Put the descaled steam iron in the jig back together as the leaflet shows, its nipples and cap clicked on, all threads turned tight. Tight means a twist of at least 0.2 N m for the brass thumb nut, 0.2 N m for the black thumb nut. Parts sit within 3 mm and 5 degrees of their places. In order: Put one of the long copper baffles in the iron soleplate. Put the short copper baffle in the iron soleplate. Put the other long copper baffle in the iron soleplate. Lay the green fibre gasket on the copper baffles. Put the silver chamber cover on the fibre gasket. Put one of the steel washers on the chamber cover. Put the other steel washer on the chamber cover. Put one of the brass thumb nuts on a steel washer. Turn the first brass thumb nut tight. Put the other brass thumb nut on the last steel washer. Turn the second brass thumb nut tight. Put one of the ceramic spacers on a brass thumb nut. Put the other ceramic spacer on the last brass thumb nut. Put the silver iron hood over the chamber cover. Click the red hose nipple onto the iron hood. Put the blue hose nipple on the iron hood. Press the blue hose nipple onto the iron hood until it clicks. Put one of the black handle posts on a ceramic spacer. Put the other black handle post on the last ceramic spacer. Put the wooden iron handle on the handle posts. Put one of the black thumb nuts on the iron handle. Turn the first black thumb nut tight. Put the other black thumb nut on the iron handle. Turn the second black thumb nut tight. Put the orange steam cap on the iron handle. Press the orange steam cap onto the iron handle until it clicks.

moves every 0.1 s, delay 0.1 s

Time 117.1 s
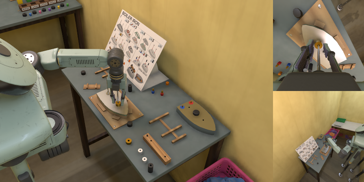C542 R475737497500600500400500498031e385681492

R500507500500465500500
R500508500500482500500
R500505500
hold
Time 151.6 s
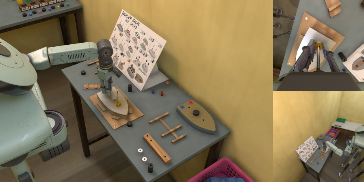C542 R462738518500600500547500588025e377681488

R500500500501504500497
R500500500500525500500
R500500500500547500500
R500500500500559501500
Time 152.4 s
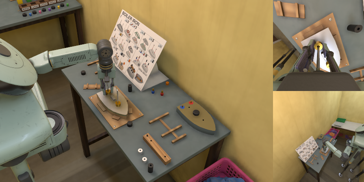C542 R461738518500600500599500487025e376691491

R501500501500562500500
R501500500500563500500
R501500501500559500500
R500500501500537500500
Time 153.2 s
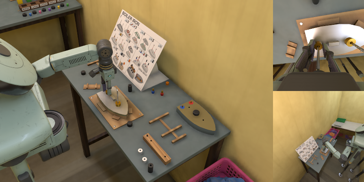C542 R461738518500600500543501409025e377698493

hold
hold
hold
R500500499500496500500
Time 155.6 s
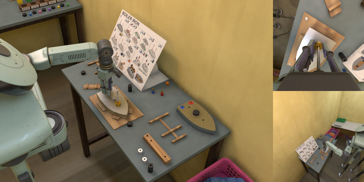C542 R462739518499600500549500587025e377681488

R500500501500547500500
R500500500500560500500e499515505
R501500500500563500500
R501500500500562500500
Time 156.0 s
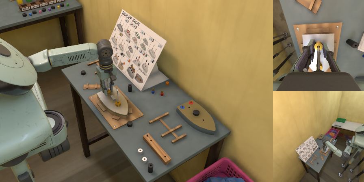C542 R461739518500600500595500530025e376687490

R501500500500561500500
R501500500500561501500
R500500500500562501500
R500500500500563500500
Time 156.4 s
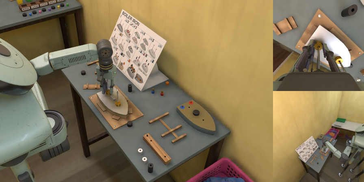C542 R461739518499600501590501456025e376692492

R500500500500558500500
R501500500500539500500
hold
hold
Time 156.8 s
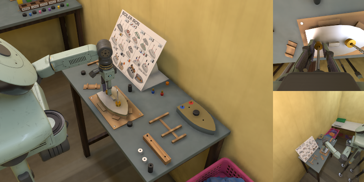C542 R461739518500600501544501410025e377698493

R501500500500500500500
R500500500500500500510
R500500500500500500506
hold
hold
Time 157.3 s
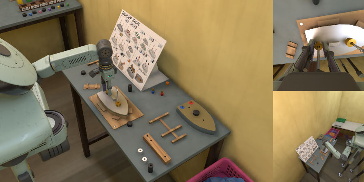C542 R462739518500600501543501410031e377698493

hold
hold
R500500500500496500500
R500500500500475500500
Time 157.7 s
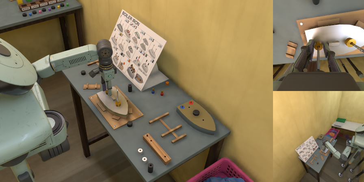C542 R462739518500600501543501410031e377698493

R500500500500453500500
R500500500500440500500
R500499500500438499500
R500500500500437499500e498481494
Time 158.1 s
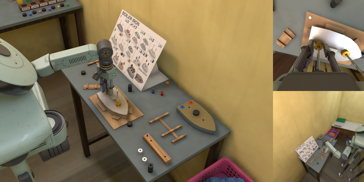C542 R462739518499600500589501454031e377693492

R500500500500437500500
R500499500500438500500
R501499501501438499500
R500500501501437499500
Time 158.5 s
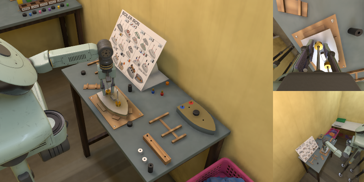C542 R462739518499600500596501529031e376687490

R500500500500441500500
R500500500500462500500
hold
R500500500
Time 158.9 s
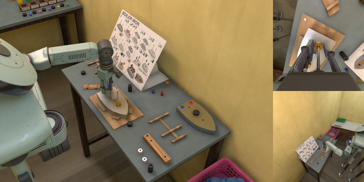C542 R462739518499600501548500588031e377680488

hold
R500500500500500500492
hold
hold
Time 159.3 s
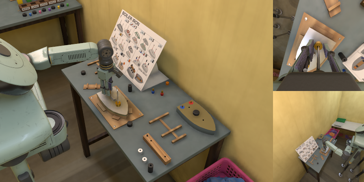C542 R462739518499600501547500588028e377681488

hold
hold
R500500500500500500496
R500500500500504500500
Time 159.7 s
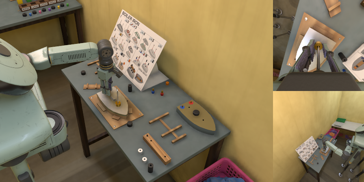C542 R462739518499600501547500588025e377681488

R500500500500525500500
R500500500499547500500
R500500500499559500500
R500500500499562500500
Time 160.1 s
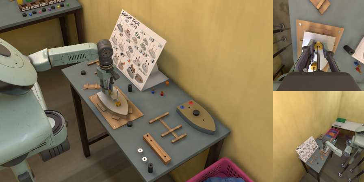C542 R462739518500600500580500560025e376684489

R500500500500563500500
R500500500500561500500
R500500500500563500500
R500500500500562500500
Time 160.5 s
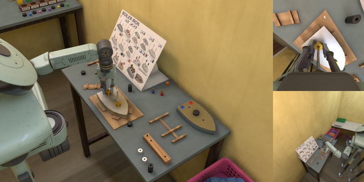C542 R462739518500600500597500476025e376692492

R500500500500562500500
R500500500500557501500
R500500500500538500500
R500500500500515500500
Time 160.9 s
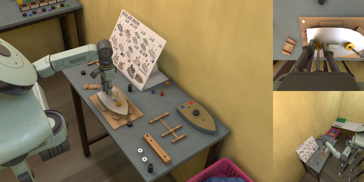C542 R462739518499600500548501412025e377698493

hold
hold
R500500500500500500510
R500500500500500500506
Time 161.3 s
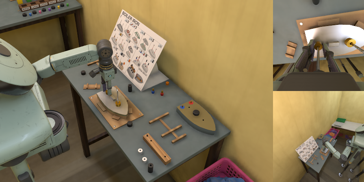C542 R462739518500600500543500410026e377698493

hold
hold
R500500500500496500500
R500500500500476500500
